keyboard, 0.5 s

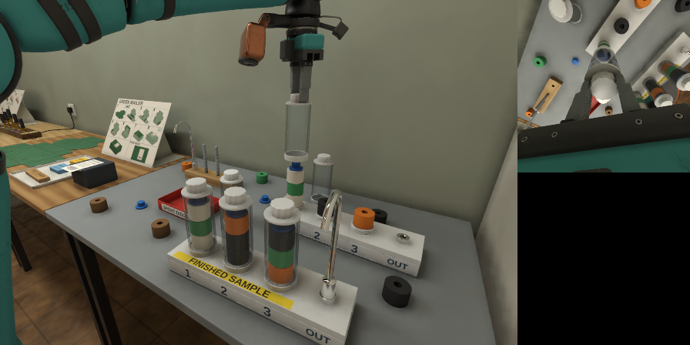R 94 55 616, 0 100 0, 30 0 -95, 36. Camera 396, 0 37 93, 100 1 0

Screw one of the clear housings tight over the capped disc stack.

> d1 f82 q9 x10
